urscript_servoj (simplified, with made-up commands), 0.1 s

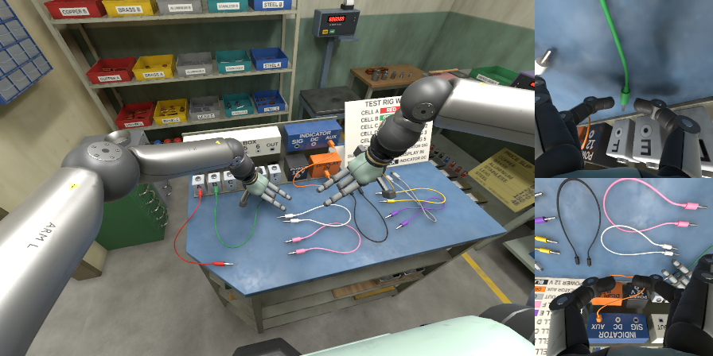R joints 116 68 -114 120 -76 1 41, 491 -339 1037, 20 4 -98, -19 98 0, 21, tips 0 -20 129, 23 101 130, 0 19 130, -23 98 133. L joints 88 -2 -120 59 -40 13 29, 643 -101 868, 15 -34 -93, 67 73 -16, 25, tips 0 22 129, 23 -103 129, 0 -20 131, -23 -103 129. Torso joints 787. Base. Camera 135 -18 1514, 68 -13 -73, -19 -98 0
right: servoj([2.0258, 1.1786, -1.9869, 2.0982, -1.3280, 0.0117, 0.7147])
right: rq_move(212)
right: set_thumb([0.000, -0.020, 0.129])
right: set_index([0.023, 0.101, 0.130])
right: set_middle([0.000, 0.019, 0.130])
right: set_ring([-0.023, 0.098, 0.133])
left: servoj([1.5394, -0.0274, -2.0969, 1.0357, -0.7007, 0.2219, 0.5025])
left: rq_move(205)
left: set_thumb([0.000, 0.022, 0.129])
left: set_index([0.023, -0.103, 0.129])
left: set_middle([0.000, -0.020, 0.131])
left: set_ring([-0.023, -0.103, 0.129])
set_torso([0.787])
set_base([0.000, 0.000, 0.0000])

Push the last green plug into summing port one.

right: servoj([2.0262, 1.1797, -1.9868, 2.0996, -1.3283, 0.0115, 0.7151])
right: set_index([0.023, 0.102, 0.129])
right: set_middle([0.000, 0.018, 0.130])
right: set_ring([-0.023, 0.103, 0.129])
left: servoj([1.5071, -0.0364, -2.1071, 0.9981, -0.6788, 0.2306, 0.4773])
left: rq_move(206)
set_base([0.000, 0.000, 0.0004])
